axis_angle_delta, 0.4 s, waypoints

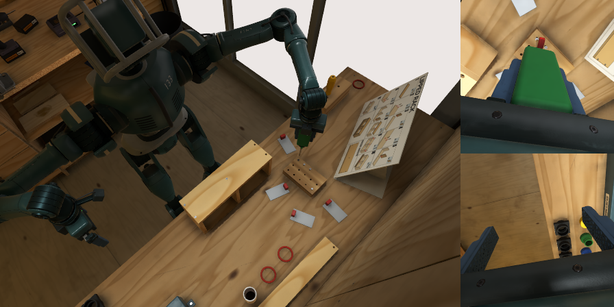R 293 -374 345, 0 0 -100, 100 0 0, 110. L 477 332 211, 0 0 -100, 86 51 0, 42. Base. Camera 767 -203 1147, -40 28 -87, 68 73 -8

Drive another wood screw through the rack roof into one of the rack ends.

right position: 0.0 0.0 0.0
left position: 0.2 -0.4 0.3; rotation: -0.46 -0.44 -0.77 0.1; gripper: 3.2
base: 0.0 0.0 0.0
